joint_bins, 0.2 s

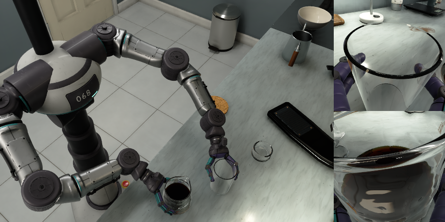R joints 68 24 86 95 -4 64 2, 477 -38 34, 93 12 -35, 12 -99 0, 73, tips 0 -44 97, 8 40 97, -8 41 97. L joints 78 27 80 54 13 -19 -18, 551 77 67, 67 -70 -24, -73 -69 0, 51, tips 0 32 96, 8 -30 97, -8 -30 97. Torso joints 348. Camera 638 -310 776, -38 52 -76, 80 60 1

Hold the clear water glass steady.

129 128 128 129 129 129 127 178 128 128 127 128 125 126 128 126 127 128 128 128 128 128 128 128 110 128 126 126 128 131 126 128 130 127 128
